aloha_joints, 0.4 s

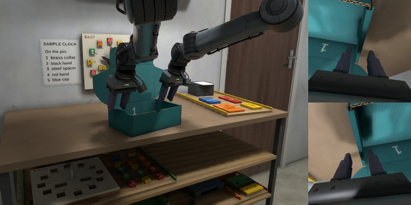R joints -29 -7 -18 102 26 -48 -18, 316 -115 93, 41 3 -91, -7 100 0, 40. L joints -28 3 -29 102 34 -48 -3, 297 122 93, 42 2 -91, -6 100 0, 40. Torso joints 672. Base. Camera -490 515 314, 79 -56 -23, -58 -82 1
[-0.484, 0.053, -0.505, 1.787, 0.595, -0.843, -0.046, 0.42, -0.504, -0.129, -0.315, 1.772, 0.446, -0.831, -0.311, 0.43, 0.672, 0.000, 0.000, 0.000]

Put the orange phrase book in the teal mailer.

[-0.545, 0.184, -0.472, 1.981, 0.483, -1.027, -0.177, 0.42, -0.492, -0.117, -0.139, 1.880, 0.368, -1.098, -0.330, 1.00, 0.672, 0.000, 0.000, 0.000]
